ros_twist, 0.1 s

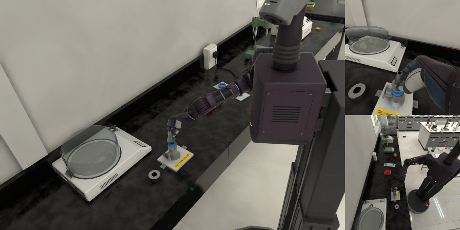R 445 -221 147, 33 43 -84, 79 -61 0, 8, tips 12 26 104, 13 54 105, 6 38 53, -9 35 47, -18 35 43. Base. Camera 181 689 970, 21 -77 -60, -98 -18 -10

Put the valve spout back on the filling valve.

twist: {linear: {x: 0.000, y: 0.000, z: 0.000}, angular: {x: 0.00, y: 0.00, z: 0.00}}
gripper: {position: 0.000}
thumb: {thumb_x: 0.000, thumb_y: 0.000, thumb_z: 0.000}
index: {index_x: 0.000, index_y: 0.000, index_z: 0.000}
middle: {middle_x: 0.000, middle_y: 0.000, middle_z: 0.000}
ring: {ring_x: 0.000, ring_y: 0.000, ring_z: 0.000}
little: {little_x: 0.000, little_y: 0.000, little_z: 0.000}
cmd_vel: {linear: {x: 0.000, y: 0.000}, angular: {z: 0.00}}
